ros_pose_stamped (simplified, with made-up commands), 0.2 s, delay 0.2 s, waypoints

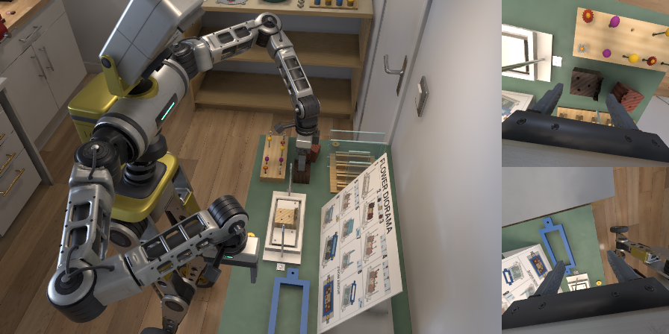R 379 -293 233, 0 0 -100, -99 -14 0, 78. L 423 265 92, -1 0 -100, -11 99 0, 80. Base. Camera 581 -750 1065, -23 67 -71, 96 30 -2
right_pose: {position: {x: 0.3790, y: -0.2929, z: 0.2334}, orientation: {x: 0.755, y: -0.656, z: 0.001, w: 0.000}}
right_gripper: {position: 0.0777}
left_pose: {position: {x: 0.4231, y: 0.2646, z: 0.0921}, orientation: {x: 0.057, y: -0.998, z: -0.001, w: 0.004}}
left_gripper: {position: 0.0800}
base: {forward: 0.0000, left: 0.0000, turn_left: 0.000}

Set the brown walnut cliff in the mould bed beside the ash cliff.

right_pose: {position: {x: 0.3789, y: -0.2992, z: 0.2334}, orientation: {x: 0.756, y: -0.654, z: 0.000, w: 0.001}}
left_pose: {position: {x: 0.4231, y: 0.2646, z: 0.0881}, orientation: {x: 0.080, y: -0.997, z: 0.000, w: 0.002}}
base: {forward: -0.0007, left: 0.0000, turn_left: -0.001}
